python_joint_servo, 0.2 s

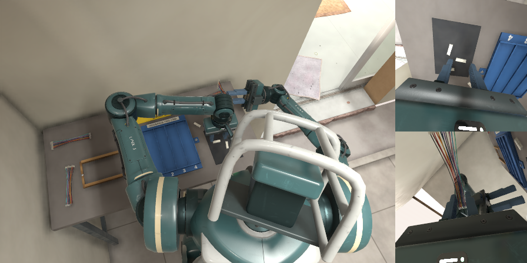R joints 52 21 -59 62 -19 76 17, 490 15 945, -28 92 29, -49 13 -86, 21. L joints 92 26 -98 112 89 -83 -81, 376 54 854, -1 1 -100, -23 97 1, 39. Torso joints 318. Base. Camera -102 134 1812, 46 0 -89, 0 -100 1
right.servo_j([0.905, 0.366, -1.026, 1.090, -0.337, 1.324, 0.292])
right.gripper.move(0.021)
left.servo_j([1.606, 0.457, -1.712, 1.959, 1.558, -1.450, -1.410])
left.gripper.move(0.039)
torso.move(0.318)
base.move(0.000, 0.000, 0.000)

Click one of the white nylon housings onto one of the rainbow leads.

right.gripper.move(0.000)
left.servo_j([1.562, 0.453, -1.742, 1.949, 1.503, -1.418, -1.409])
